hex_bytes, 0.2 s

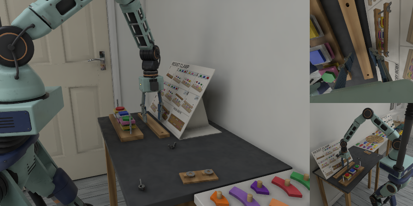R -21 341 1017, 1 100 0, 94 -1 34, 58. Base. Camera 386, -1 26 96, 100 3 0

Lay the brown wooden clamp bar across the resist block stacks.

80080489980080080093F800800800
